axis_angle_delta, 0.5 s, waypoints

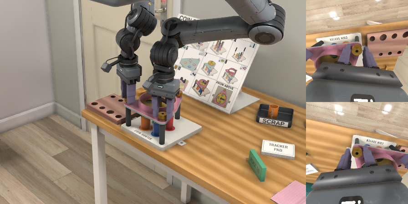R 136 -82 113, 0 0 -100, -36 93 0, 38. L 138 88 114, 0 0 -100, 32 95 1, 38. Base. Camera -777 -927 770, 64 63 -44, 70 -71 2

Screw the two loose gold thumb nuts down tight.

right position: 0.0 0.0 0.0; rotation: 0.00 0.00 1.00 53.3
left position: 0.0 0.0 0.0; rotation: 0.00 0.00 1.00 53.1
base: 0.0 0.0 0.0
